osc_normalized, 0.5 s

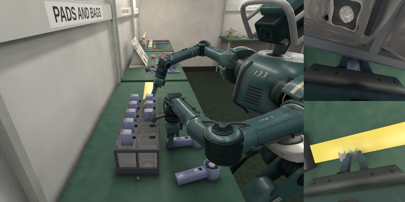R 466 -408 873, 34 -3 -94, -9 -100 0, 22. L 427 11 823, 7 0 -100, -4 -100 0, 29. Base. Camera 541 641 1351, -6 -89 -45, -100 7 -2

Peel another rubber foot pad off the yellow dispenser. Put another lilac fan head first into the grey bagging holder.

[0.003, 0.122, 0.248, -0.002, 0.013, 0.062, 0.72, -0.024, 0.009, 0.455, -0.027, -0.427, -0.003, 0.63, 0.000, 0.000, 0.000]
